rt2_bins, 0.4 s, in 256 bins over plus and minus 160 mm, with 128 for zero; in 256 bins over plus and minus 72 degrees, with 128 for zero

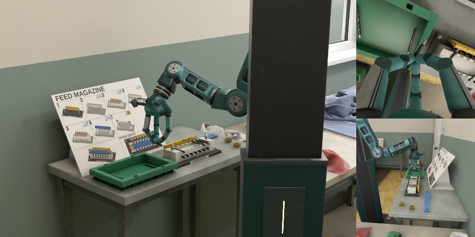R 219 383 109, -2 4 -100, 62 -78 -4, 2, tips 0 -11 151, 7 4 151, -7 4 151. Base. Camera -1674 256 707, 96 3 -27, 3 -100 0

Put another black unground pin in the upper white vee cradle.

0 179 74 128 129 124 137 255 128 128 128 128 128 128 128 128 128 128 128 128
